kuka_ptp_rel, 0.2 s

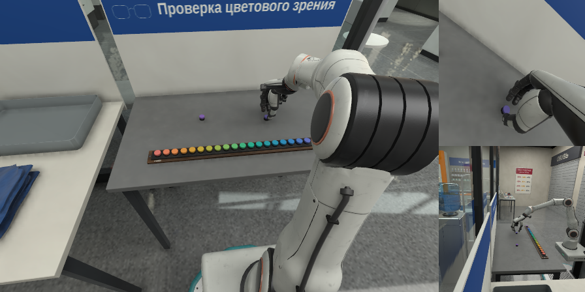R joints 19 11 102 14 36 -45, 676 -144 45, 4 0 -100, 100 0 4, 34, tips 21 39 177, 34 94 178, 9 94 178, -14 57 94, -31 55 85. Torso joints 318. Base. Camera 20 147 564, 67 -8 -74, -11 -99 0

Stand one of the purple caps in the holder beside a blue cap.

PTP_REL {A1 0.06, A2 0.51, A3 0.35, A4 0.89, A5 -0.88, A6 -0.55}
GRIP(29.7)
SET_thumb({thumb_x -0.2, thumb_y 3.0, thumb_z 0.0})
SET_index({index_x 0.0, index_y -4.0, index_z 0.0})
SET_middle({middle_x 0.0, middle_y -3.0, middle_z 0.0})
